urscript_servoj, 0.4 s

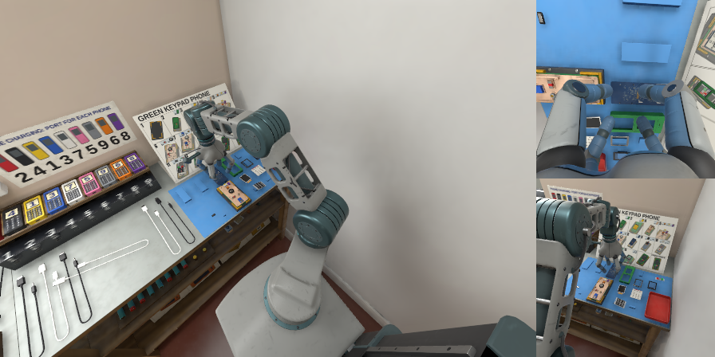R joints 60 -77 38 74 8 68 43, 596 -30 59, 1 -5 -100, 84 -55 4, 62, tips 0 -41 158, 40 0 158, 0 40 158, -40 0 158. Torso joints 479. Base. Camera 4 119 666, 54 -37 -76, -57 -82 0
servoj([1.0522, -1.3509, 0.6616, 1.2949, 0.1427, 1.1826, 0.7444])
rq_move(156)
set_thumb([0.000, -0.041, 0.158])
set_index([0.040, 0.000, 0.158])
set_middle([0.000, 0.040, 0.158])
set_ring([-0.040, 0.000, 0.158])
set_torso([0.479])
set_base([0.000, 0.000, 0.0000])

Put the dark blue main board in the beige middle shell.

servoj([0.9900, -1.2321, 0.7703, 1.1697, 0.0125, 1.2005, 0.8576])
rq_move(146)
set_thumb([0.000, -0.044, 0.158])
set_index([0.044, 0.000, 0.158])
set_middle([0.000, 0.044, 0.157])
set_ring([-0.044, 0.000, 0.157])
set_base([0.000, 0.000, 0.0001])
